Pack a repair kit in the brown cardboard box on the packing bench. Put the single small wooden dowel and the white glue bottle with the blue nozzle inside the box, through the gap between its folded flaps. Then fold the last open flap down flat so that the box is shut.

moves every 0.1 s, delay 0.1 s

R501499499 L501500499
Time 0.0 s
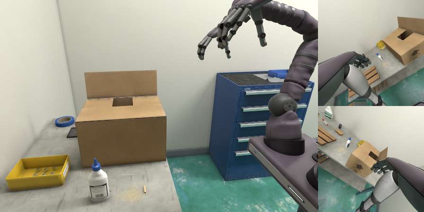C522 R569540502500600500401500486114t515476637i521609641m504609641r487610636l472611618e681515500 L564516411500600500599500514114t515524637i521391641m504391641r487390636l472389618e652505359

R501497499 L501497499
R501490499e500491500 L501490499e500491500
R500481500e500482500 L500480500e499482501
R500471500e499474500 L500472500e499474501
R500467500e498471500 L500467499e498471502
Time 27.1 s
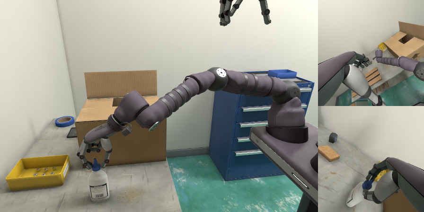C522 R447615397486599491402485485026t515520640i524561641m506562641r491532570l478532563e560556458 L564500411500600500599500514114t515524637i521391641m504391641r487390636l472389618e652490359

Rt500500499m500498500
Rt500506498i499496498m500498498r500500499l500500499
Rt501512497i499492497m500495497r500500496l500500497
hold
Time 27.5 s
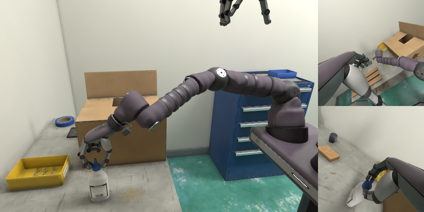C522 R447615397486599491402485485025t515520639i524561641m506560641r491532570l478532563e560556458 L564500411500600500599500514114t515524637i521391641m504391641r487390636l472389618e652490359

Rr500500496l500500497
Rr500501496l500500497
Rl500501497
Rr500501497l500501497
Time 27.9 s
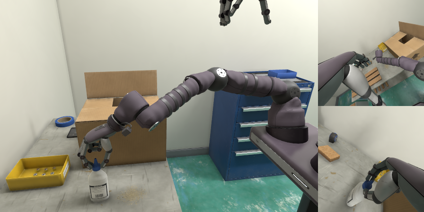C522 R447615397486599491402485485023t515522639i524559640m507560640r491532565l478532559e560556458 L564500411500600500599500514114t515524637i521391641m504391641r487390636l472389618e652490359

Rr500501497l500501497
hold
R502497501r500501497l500501497
R502487502
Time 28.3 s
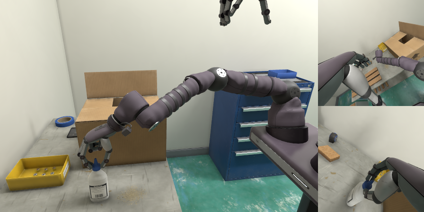C522 R447615397486599491402485485023t515522639i524559640m507560640r491534561l478533555e560556458 L564500411500600500599500514114t515524637i521391641m504391641r487390636l472389618e652490359

R503473505500502500500r500501498
R504455508500503500500t501512498m499495498r500502498l499501499
R505440512500504500500t501513498i498493498m499494498
R506433515500504500500t501515497i498492498m499493497l499501499
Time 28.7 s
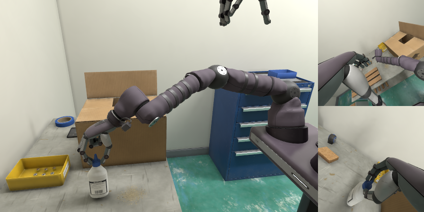C522 R448609398486599491402485487023t515522639i524559640m507559640r491535558l478534553e561552459 L564500411500600500599500514114t515524637i521391641m504391641r487390636l472389618e652490359

R507430518500505500500t501516496m500493497l500501499
R508431522500505500500i499491497e509474508
R508433525500505500500e509475509
R508435530500505500500e509476511
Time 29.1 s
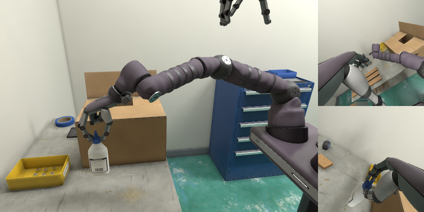C522 R449588404485599492402485492022t515522639i524559641m506559640r491536557l477536552e564543460 L564500411500600500599500514114t515524637i521391641m504391641r487390636l472389618e653490359

R509437534500505500500e510476511
R509439538500505500500e510477512
R509442542500505500500
R509446547500506500500
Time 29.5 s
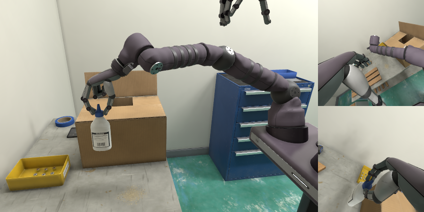C522 R451568414485599492401485497022t515522639i524559641m506559640r491536557l477536552e567535465 L564500411500600500599500514114t515524637i521391641m504391641r487390636l472389618e653490359

R508451551500506500500
R508458556500506500500
R508464560500505500500
R507471564500505500500
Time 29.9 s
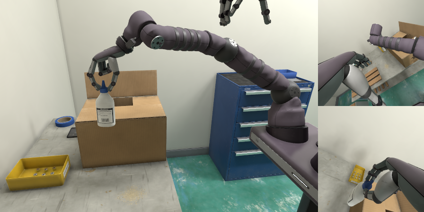C522 R453553429484599493401485504022t515522639i524559641m506559640r491536557l477536552e571528471 L564500411500600500599500514114t515524637i521391641m504391641r487390636l472389618e653490359

R506477567500505499500
R505483568500505499500e509493532
R505488568500505500500e509494534
R505492569500506500500e510494535
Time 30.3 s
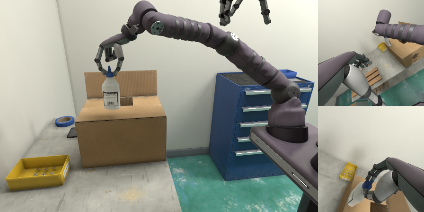C522 R455545450485599494402485509022t515522639i524559641m506559640r491536557l477536552e574523481 L564500411500600500599500514114t515524637i521391641m504391641r487390636l472389618e653490359

R505496570500506500500e511495533
R504501569500506500500e510497531
R504506568500506500500
R503511563501507500500
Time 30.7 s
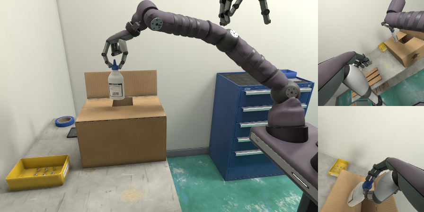C522 R456544472484599495402485515022t515522639i524559641m506559640r491536557l477536552e578521492 L564500411500600500599500514114t515524637i521391641m504391641r487390636l472389618e653490359

R503514557501507500500
R503513544501506500500
R503510530500504500500
R502506516
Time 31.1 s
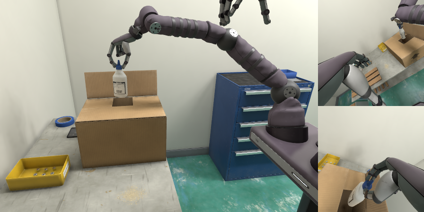C522 R456549493484599496404485523022t515522639i524559641m506559640r491536557l477536552e581520501 L564500411500600500599500514114t515524637i521391641m504391641r487390636l472389618e653490359

R502502507
hold
hold
hold
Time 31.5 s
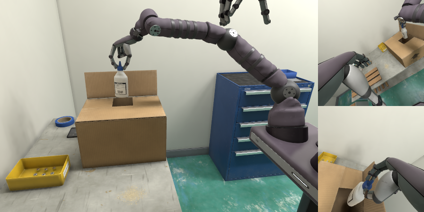C522 R456550496484599496404485524022t515522639i524559641m506559640r491536557l477536552e582521502 L564500411500600500599500514114t515524637i521391641m504391641r487390636l472389618e653490359

hold
hold
R502497498
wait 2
R501504498500505501500
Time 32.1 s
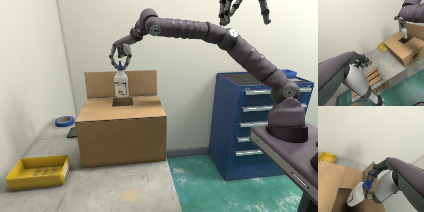C522 R456550495484599496404485524022t515522639i524559641m506559640r491536557l477536552e582520502 L564500411500600500599500514114t515524637i521391641m504391641r487390636l472389618e653490359

R501512498500509501500
R501521498500514501500
R502525498500517500500
R502528499500519500500
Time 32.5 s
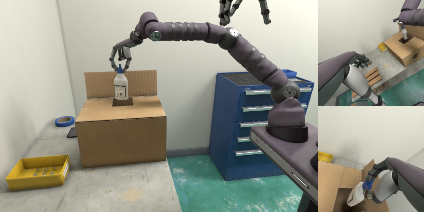C522 R456554495483599498407485533022t515522639i524559641m506559640r491536557l477536552e582520501 L564500411500600500599500514114t515524637i521391641m504391641r487390636l472389618e653490359

R502530499500520500500e494504493
R501530499500521500500e491507492
R501530498501521500500
R501529498501521500500
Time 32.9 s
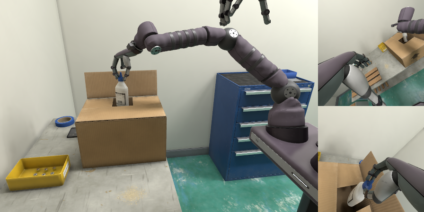C522 R456564495483599501417485553022t515522639i524559641m506559640r491536557l477536552e581520499 L564500411500600500599500514114t515524637i521391641m504391641r487390636l472389618e653490359

R501529498501520500500
R501528499500519500500
R500526499500518500500
R499526499500518500500
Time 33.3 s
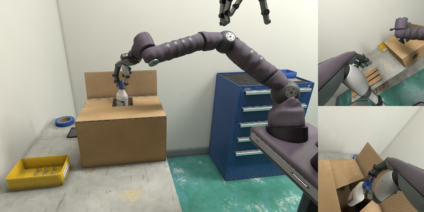C522 R456574495484599505430485570022t515522639i524559641m506559640r491536557l477536552e577523496 L564500411500600500599500514114t515524637i521391641m504391641r487390636l472389618e653490359

R498525498501518500500t502515497
R498525498501517500500
R498524498501517500500
R498526498500516500500
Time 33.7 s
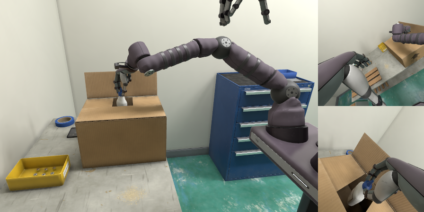C522 R455583495486599508445485582022t515522640i524559641m506559640r491536557l477536552e572528490 L564500411500600500599500514114t515524637i521391641m504391641r487390636l472389618e653490359

R498529497500516501500
R497532496500514501500
R497534497500513500500
R497534497500510500500
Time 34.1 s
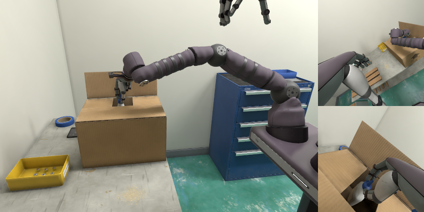C522 R454593495487599511460485590022t515522640i524559641m506559640r491536557l477536552e567536485 L564500411500600500599500514114t515524637i521391641m504391641r487390636l472389618e653490359

R497533498e487528492
R498532499501504500500e491524496
R499530500
R499527499
